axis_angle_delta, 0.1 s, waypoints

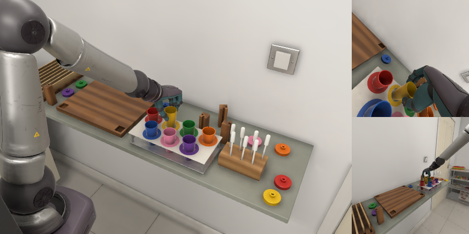R 511 -214 114, 9 -23 -97, 95 -28 15, 35, tips 15 19 124, 24 68 125, 6 69 125, -10 43 56, -22 42 51. Base. Camera -289 -422 762, 76 18 -63, 23 -97 -1

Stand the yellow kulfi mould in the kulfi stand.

position: 0.1 0.1 -3.1; rotation: 0.71 -0.70 0.14 0.2; gripper: 2.1; thumb: 0.0 1.0 -0.2; index: 0.0 -0.4 -0.1; middle: 0.0 -0.5 -0.1; ring: 0.0 0.0 0.0; little: 0.1 -0.1 0.1
base: 0.0 0.0 0.0
